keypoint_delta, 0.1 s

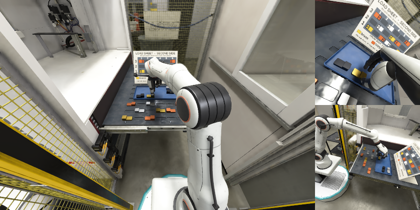R -41 493 711, 0 100 0, 0 0 100, 34, tips 21 39 176, 33 95 178, 9 94 178, -14 57 94, -30 55 85. Base. Head 0 42. Camera 562, 0 67 74, 100 0 0

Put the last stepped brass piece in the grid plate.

R499506500500500504500500495t500499500i500499500r500500500l500500500 B500500500
